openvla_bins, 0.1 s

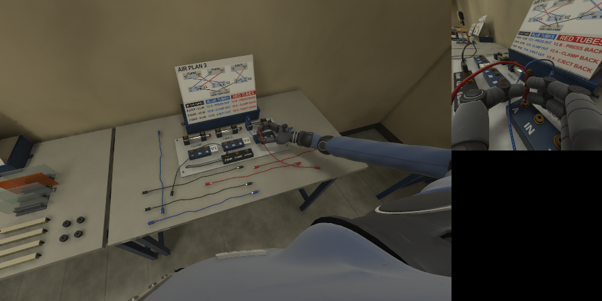R 178 -107 1025, -90 -21 39, 39 -77 51, 3, tips 0 -14 159, 15 10 160, -15 12 161. Base. Head -16 53. Camera 830, 0 -60 -80

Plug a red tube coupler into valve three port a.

128 129 129 128 127 128 1 128 128 128 128 128 128 128 128 128 128 128 128 128 128
